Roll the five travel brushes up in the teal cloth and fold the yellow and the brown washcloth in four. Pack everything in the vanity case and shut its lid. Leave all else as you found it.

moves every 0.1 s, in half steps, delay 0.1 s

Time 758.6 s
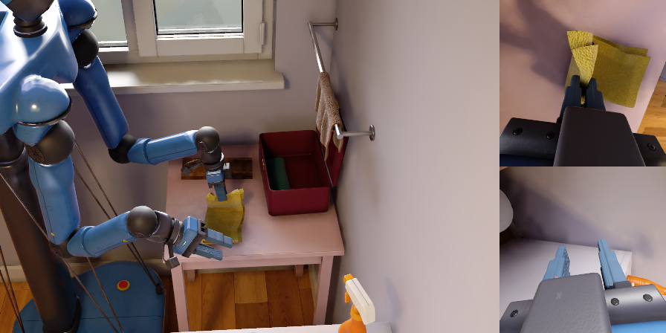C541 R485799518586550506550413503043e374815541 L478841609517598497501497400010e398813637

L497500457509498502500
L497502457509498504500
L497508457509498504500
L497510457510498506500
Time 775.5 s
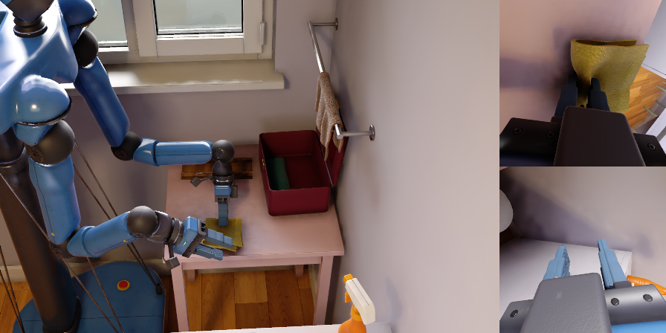C541 R485799518586550506550413503043e374815541 L478857596501586448501448414019e399813641

L499498498485500500500
L499498498487500499500
hold
hold
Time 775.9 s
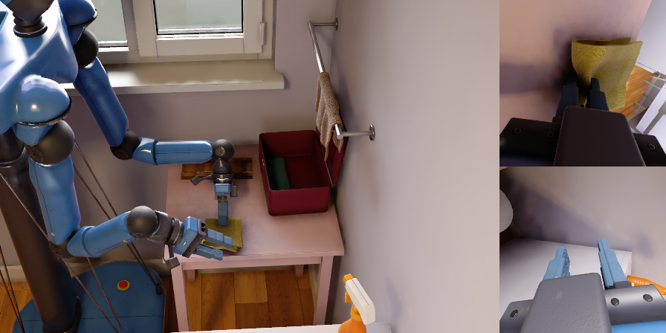C541 R485799518586550506550413503043e374815541 L478857596501580440501440420017e398813642

hold
L500500500500500500497
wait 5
L500500500500500500496
hold
hold
hold
L499500498500500500495
hold
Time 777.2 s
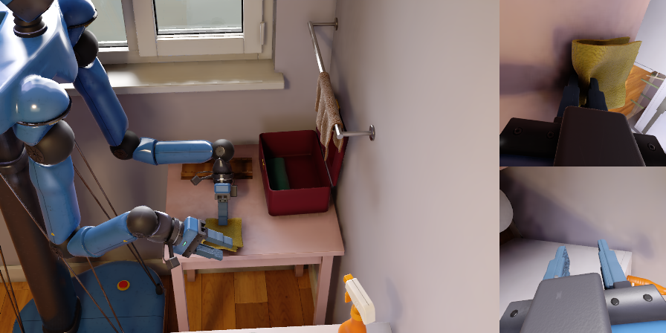C541 R485799518586550506550413503043e374815541 L478857596501579439501439421015e398813642

L500500500500500500492
hold
hold
hold
L500500500500500500494
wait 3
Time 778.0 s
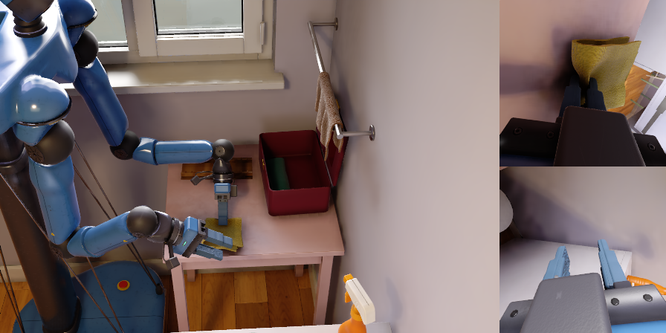C541 R485799518586550506550413503043e374815541 L478857596501579439501439421012e398813642

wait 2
L500494500
L500486500
L500474500
L500464500
L500460500
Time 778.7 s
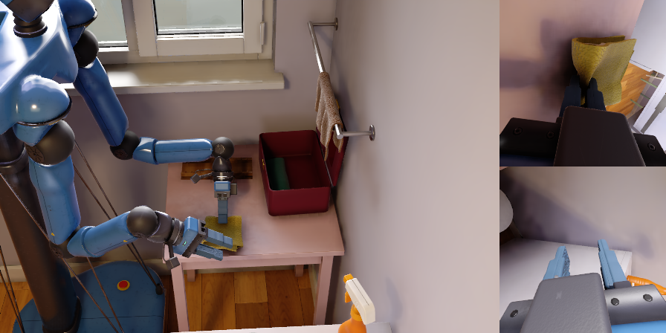C541 R485799518586550506550413503043e374815541 L478854596501579439501439421011e398813642

L498458501
L500460500
L500462500
L499472498
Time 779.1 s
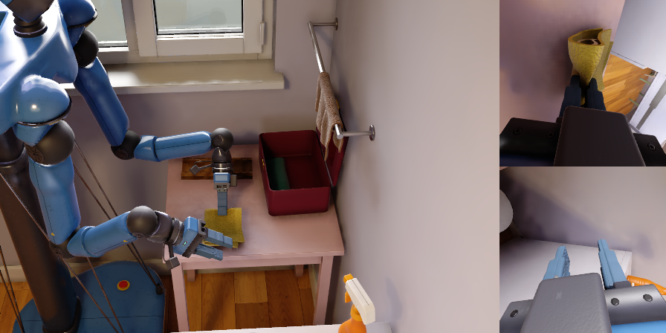C541 R485799518586550506550413503043e374815541 L478845596501579439501439421011e399813642

L499482498
hold
hold
hold
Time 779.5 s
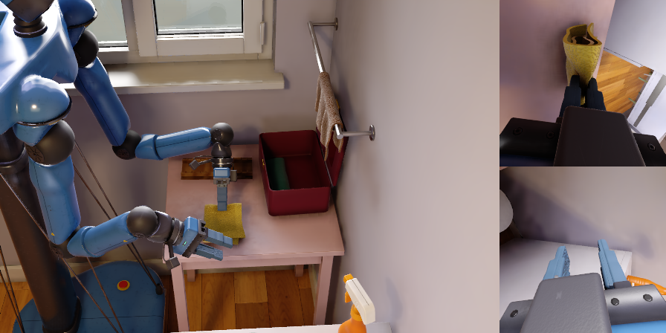C541 R485799518586550506550413503043e374815541 L478841595501579439501439421011e400812642

hold
hold
L500488500
L500474500500498500500
L501454502500494500500
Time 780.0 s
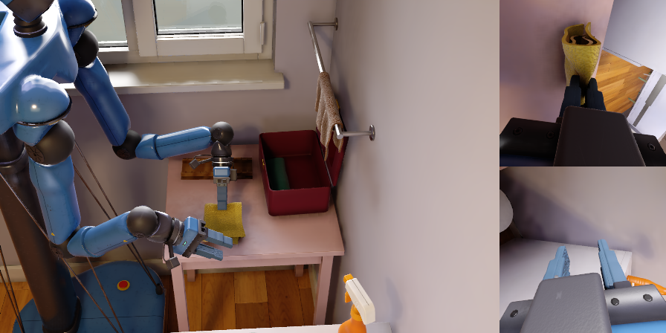C541 R485799518586550506550413503043e374815541 L478839595501579439501439421011e400812642

L502440501501492502500
L502438501501492502500
L502442501502490499500
L503452505500484500500
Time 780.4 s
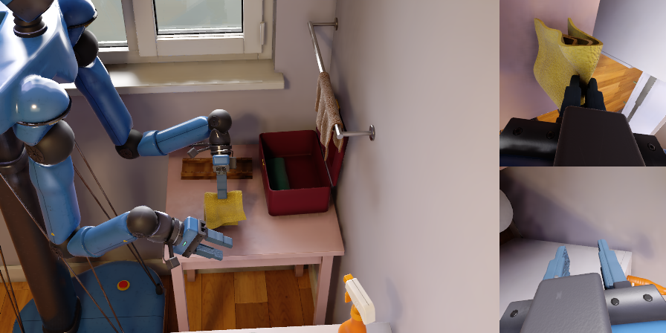C541 R485799518586550506550413503043e374815541 L478827596504580440506439421011e403812641

L506460509500476500500
L507466512500474500500
L506468515498472501500
L508472521498472501500
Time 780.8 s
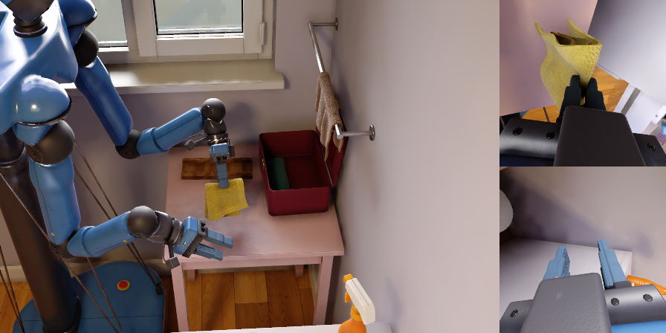C541 R485799518586550506550413503043e374815541 L480818598515580442520440423011e403812641

L509474525500472500500
L509476527500472500500
L510478528500472500500
L513478532500472500500
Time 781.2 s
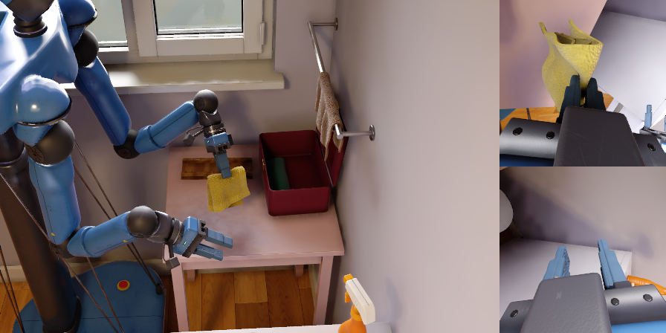C541 R485799518586550506550413503043e374815541 L482812603528579446536439429011e401812642

L513478532499472498500
L513480532499472498500
L513480534500472500500
L513480534500472500500
